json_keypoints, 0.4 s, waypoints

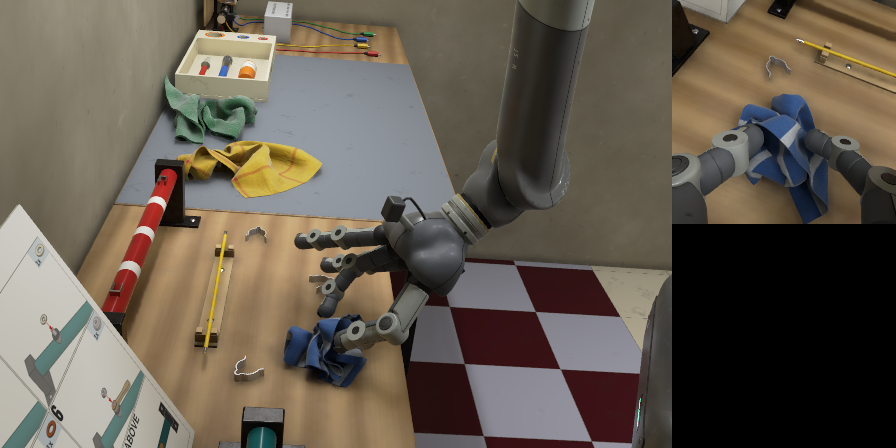R 480 -128 53, 57 46 -68, 69 -72 9, 36, tips 0 -30 176, 30 125 157, 0 29 178, -30 124 157. Base. Camera 235 560 586, 31 -82 -48, -91 -40 9
{"arm": {"points": [411.4, -183.5, 134.2, 460.6, -107.8, 50.3, 499.1, -147.9, 55.4], "thumb": [0.0, -30.3, 175.8], "index": [30.3, 125.0, 156.8], "middle": [0.0, 28.8, 177.8], "ring": [-30.3, 124.2, 157.5]}, "base": [0.0, 0.0, 0.000]}

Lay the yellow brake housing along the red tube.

{"arm": {"points": [411.1, -182.8, 203.9, 455.6, -102.5, 119.3, 503.6, -152.4, 125.7], "thumb": [0.0, -37.3, 175.7], "index": [30.3, 125.0, 157.0], "middle": [0.0, 34.9, 177.8], "ring": [-30.3, 124.7, 157.2]}, "base": [-0.1, 0.0, 0.000]}
